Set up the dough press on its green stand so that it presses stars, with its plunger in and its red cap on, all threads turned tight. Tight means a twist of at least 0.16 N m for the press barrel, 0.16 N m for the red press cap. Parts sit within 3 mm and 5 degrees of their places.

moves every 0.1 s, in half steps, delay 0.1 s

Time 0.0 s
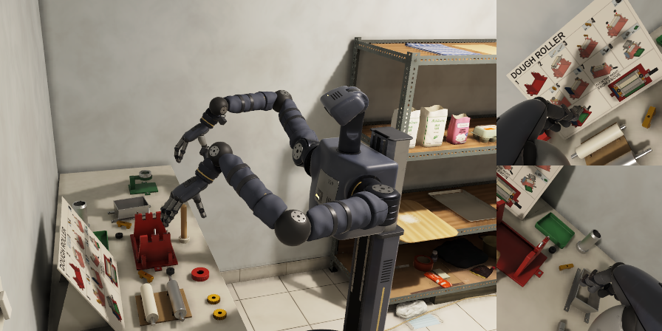C520 R457661708500600499406500466096t515488623i521606624m504606625r487607622l472604602e544616765 L461662588500600500594500535096t515512623i521394624m504394625r487393622l472396602e536643542

hold
B500500498
B500500492
B500500482
B500500473
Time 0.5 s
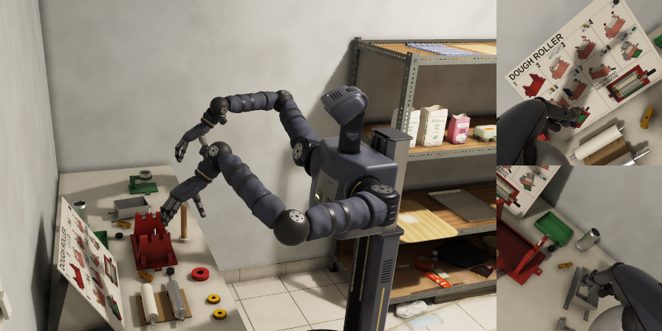C520 R458661710500600499406500467096t515488623i521606624m504606625r487607622l472604602e545616766 L460662589500600500594500534096t515512623i521394624m504394625r487393622l472396602e535643542

R501500504 B500500465
L500500503 B500500458
L500500503 B500500451
R501500502 B500500445
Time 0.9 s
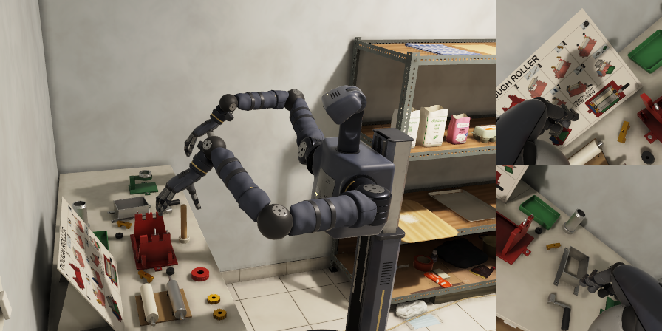C520 R466661727500600499402500478096t515488623i521606624m504606625r487607622l472604602e557616771 L454662606500600500597500523096t515512623i521394624m504394625r487393622l472396602e525643549

B500500439
L501498502 B500500433
B500500428
R503500500 B500500425
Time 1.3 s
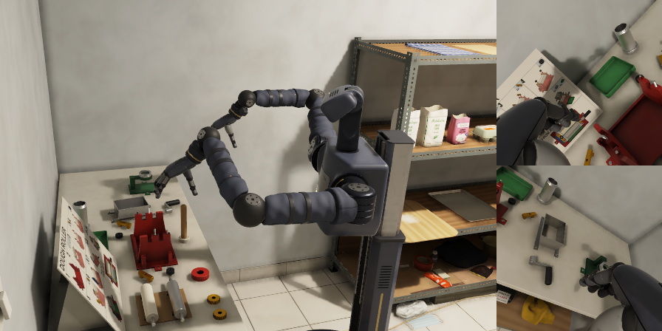C520 R484661751500600499400500497096t515488623i521606624m504606625r487607622l472604602e581617777 L450662636500600500600500503096t515512623i521394624m504394625r487393622l472396602e509643565

B500500422
B500500420
L501500502 B500500418
B500500418
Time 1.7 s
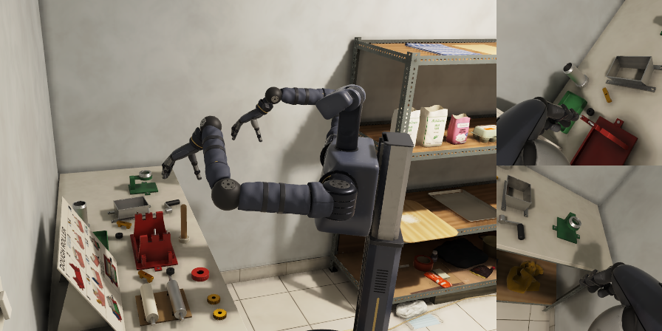C520 R513661776500600499402500521096t515488623i521606624m504606625r487607622l472604602e613617779 L452662672500600500598500480096t515512623i521394624m504394625r487393622l472396602e493643590

B500500419
B500500421
B500500423
B500500426
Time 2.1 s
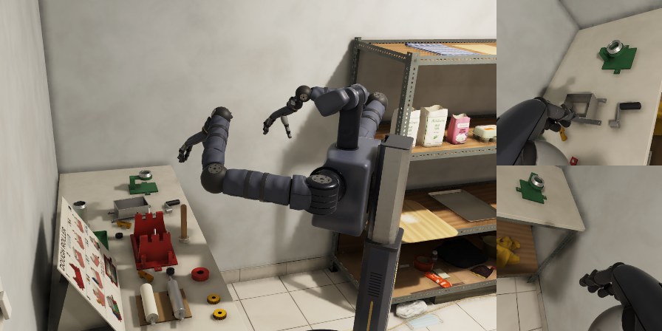C520 R548661794500600499410500545096t515488623i521606624m504606625r487607622l472604602e646617772 L463662709500600500590500456096t515512623i521394624m504394625r487393622l472396602e482643619

B500500430
L499498498 B500500435
B500500441
R499498498 L497500497 B500500448
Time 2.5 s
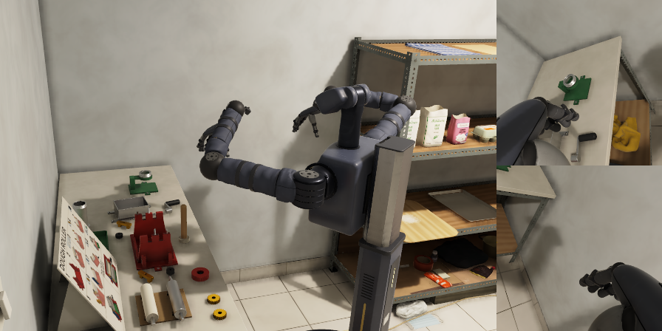C520 R580661802500600499422500562096t515488623i521606624m504606625r487607622l472604602e672617759 L479662736500600500579500438096t515512623i521394624m504394625r487393622l472396602e479643645

B500500455
B500500462
R497500500 L499500498 B500500469
B500500478
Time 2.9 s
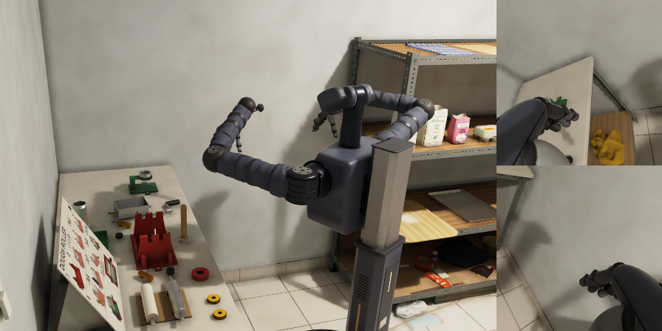C520 R601661804499600499431500572096t515488623i521606624m504606625r487607622l472604602e687617748 L492662751500600500570500429096t515512623i521394624m504394625r487393622l472396602e480643662

B500500487
R496498498 L497500497 B501500495
B506500499
B517500500
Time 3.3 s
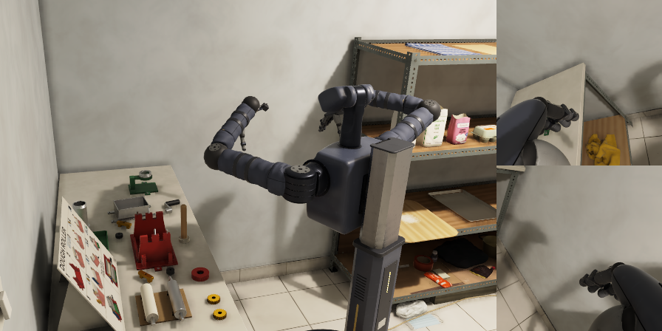C520 R606660804499600499433500574096t515488623i521606624m504606625r487607622l472604602e692617745 L496662755500600500568500426096t515512623i521394624m504394625r487393622l472396602e481643668

L497502503 B529500500
B540500501
B550500501
R497502503 B557500500
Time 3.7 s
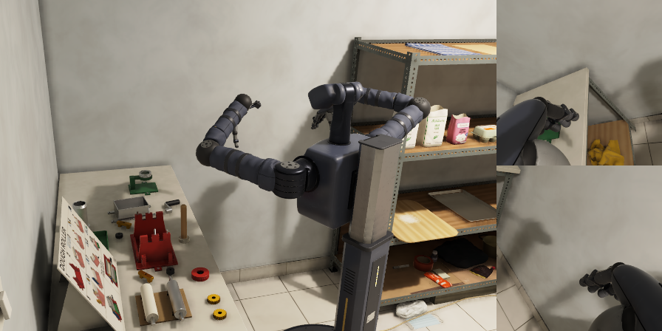C520 R597660814499600500433500574096t515488623i521606624m504606625r487607622l472604602e684616753 L486662765500600500568500426096t515512623i521394624m504394625r487393622l472396602e473644676

B562500500
B564500500
B564500500
B561500500
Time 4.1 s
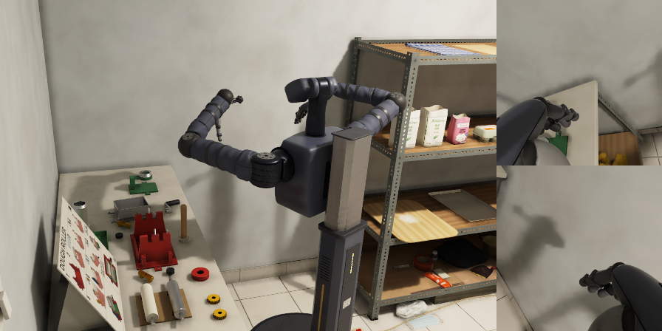C520 R578661835500600499433500574096t515488623i521606624m504606625r487607622l472604602e666616773 L467662786500600500568500426096t515512623i521394624m504394625r487393622l472396602e455643696

B556500500
B549500500
B540500500
B529500500
